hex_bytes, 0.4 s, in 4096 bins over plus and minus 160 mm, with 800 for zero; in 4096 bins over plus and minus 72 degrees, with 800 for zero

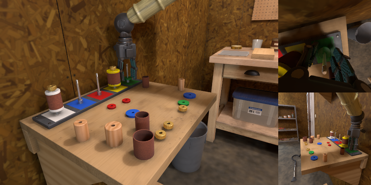R -66 240 823, -1 100 0, 91 0 41, 49. Base. Camera 1165, -2 37 93, 100 4 0

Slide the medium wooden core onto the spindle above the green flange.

80E7FE6D08008008008EE800800800
